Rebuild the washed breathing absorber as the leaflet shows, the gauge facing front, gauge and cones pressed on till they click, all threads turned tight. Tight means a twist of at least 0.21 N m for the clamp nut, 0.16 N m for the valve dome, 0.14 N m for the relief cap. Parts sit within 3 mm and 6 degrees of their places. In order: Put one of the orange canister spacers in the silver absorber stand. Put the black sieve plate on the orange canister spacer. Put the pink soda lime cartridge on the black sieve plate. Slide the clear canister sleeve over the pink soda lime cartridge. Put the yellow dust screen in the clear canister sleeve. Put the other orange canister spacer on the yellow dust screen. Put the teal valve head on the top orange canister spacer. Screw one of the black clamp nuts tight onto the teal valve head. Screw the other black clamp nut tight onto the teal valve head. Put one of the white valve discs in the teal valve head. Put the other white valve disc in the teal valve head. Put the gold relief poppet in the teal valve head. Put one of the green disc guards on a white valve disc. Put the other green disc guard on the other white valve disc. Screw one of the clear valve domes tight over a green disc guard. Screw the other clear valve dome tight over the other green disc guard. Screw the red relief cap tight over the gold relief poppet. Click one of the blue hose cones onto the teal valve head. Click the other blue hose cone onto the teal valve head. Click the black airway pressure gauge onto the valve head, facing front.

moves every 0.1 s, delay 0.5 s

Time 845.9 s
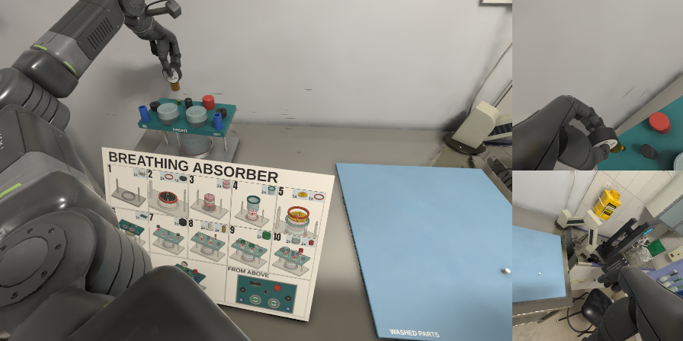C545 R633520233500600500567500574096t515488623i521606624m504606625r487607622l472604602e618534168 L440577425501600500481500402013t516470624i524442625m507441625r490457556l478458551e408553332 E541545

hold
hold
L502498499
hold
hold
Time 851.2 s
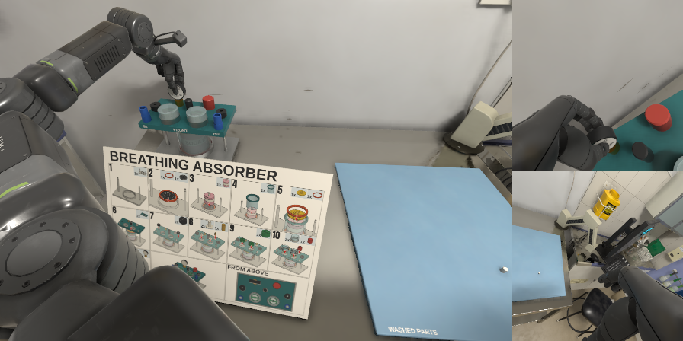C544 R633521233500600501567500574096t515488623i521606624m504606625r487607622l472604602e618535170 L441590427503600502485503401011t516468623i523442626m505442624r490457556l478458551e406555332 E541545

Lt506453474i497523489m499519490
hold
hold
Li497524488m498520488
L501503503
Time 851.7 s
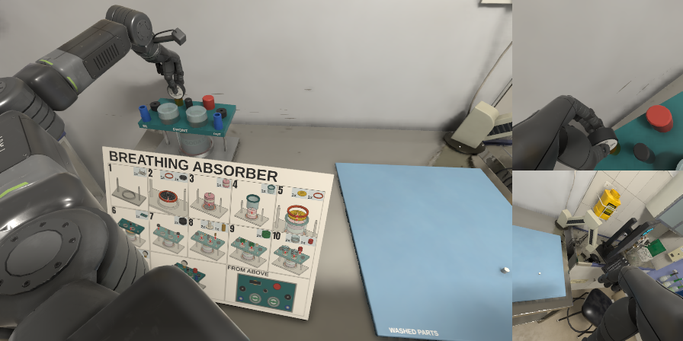C545 R633520233500600500567500574096t515488623i521606624m504606625r487607622l472604602e618534169 L441589427503600502485502401011t516470624i522444625m505444624r490457556l478458551e406555331 E541545

L501502503
L501501502
L501499502
hold
L501498502
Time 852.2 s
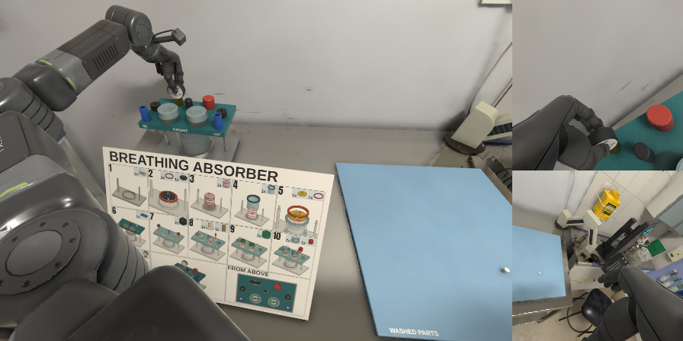C545 R633520233500600500567500574096t515488623i521606624m504606625r487607622l472604602e618534169 L441589426503600502485502401011t516470624i522443626m506444625r490457556l478458551e406555331 E541545

hold
hold
hold
hold
hold
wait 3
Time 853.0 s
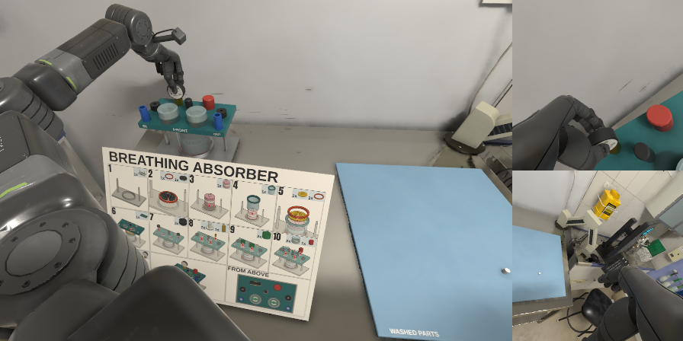C545 R633520233500600500567500574096t515488623i521606624m504606625r487607622l472604602e618534169 L441589426503600501485502401011t516470624i523443626m505444624r490457556l478458551e406555330 E541545

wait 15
Lt506453473i496523489
hold
hold
L501499500500500500500
hold
hold
hold
L501499500
hold
hold
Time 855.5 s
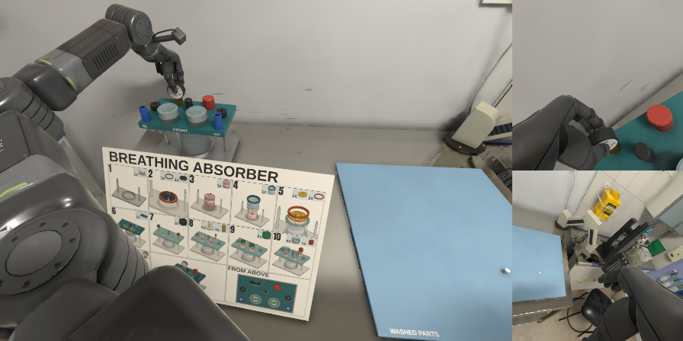C545 R633520233500600500567500574096t515488623i521606624m504606625r487607622l472604602e618534169 L441589426503600501485502401011t516470624i524443626m505443625r490457556l478458551e406555330 E541545

hold
Lt506453474i495522489m500519488
L501498501t502476491i498511495m500510495
L501496502501500500500t500501500i499500500m501500500
L501487502i499499500m500499500
L501476501t500500499i500498500m500498500
L501461498t500499499i500497500m499497500
L503453493500500501500t500500499i500496500m500496500
L505456479499500502500t499506500i500489500m500491500r500502503l500501501
L506465463t499510501i500485500m501486501r500502506l501502505
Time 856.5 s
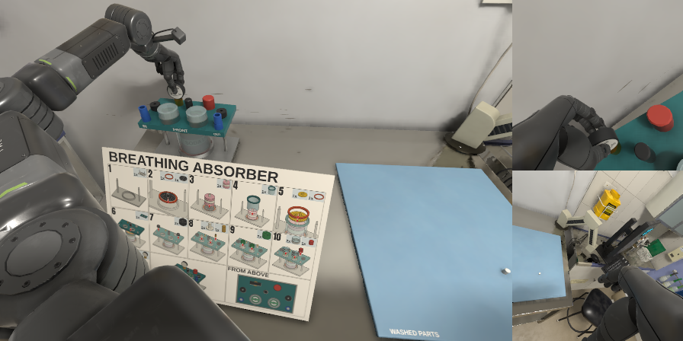C545 R633520233500600500567500574096t515488623i521606624m504606625r487607622l472604602e618534168 L441589426503600501485502401013t516471624i524443626m505443625r490457556l478458551e406555330 E541545

L506474454499500501500t499514501i500482500m501482501r500501505l500502504
L506481453499500501500t500516501i500482500m501481501r500500503l501502506
L505489463499500501500t500517500i500483500m500482500r500500502
L504493476t500514500i500485500m500485500r500500502l501500504
L504496488r500500502l500500502
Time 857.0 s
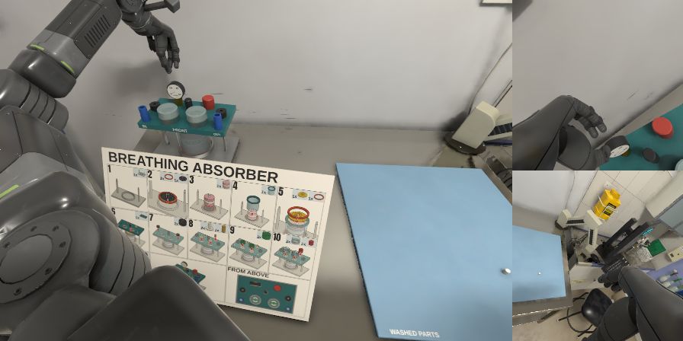C545 R633520233500600500567500574096t515488623i521606624m504606625r487607622l472604602e618534168 L441571422502600502485502401021t516474624i524438626m505438625r490458556l478458551e408553331 E541545

Lr500500502
L501500500r500500502
hold
Lr500500501
Lr500501501
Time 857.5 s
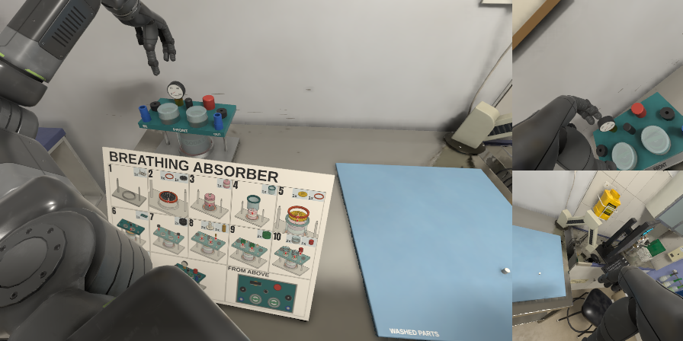C545 R633520233500600500567500574096t515488623i521606624m504606625r487607622l472604602e618534169 L443562403500600502485502401072t515497625i524410626m506410626r490459563l479461558e400554324 E541545

hold
hold
hold
hold
hold
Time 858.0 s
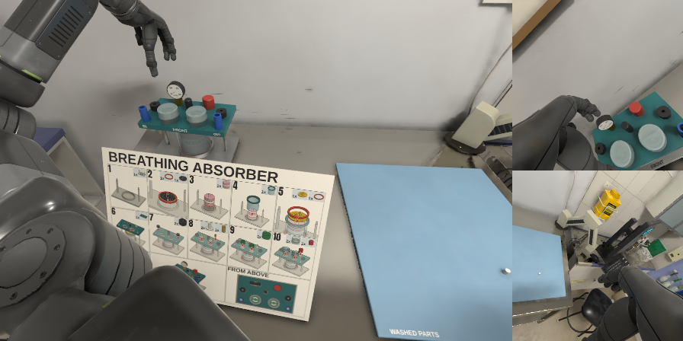C545 R633520233500600500567500574096t515488623i521606624m504606625r487607622l472604602e618534168 L444562402501600501485501401080t515501625i524406626m506406626r490459565l478461559e400554324 E541545

hold
hold
hold
hold
hold
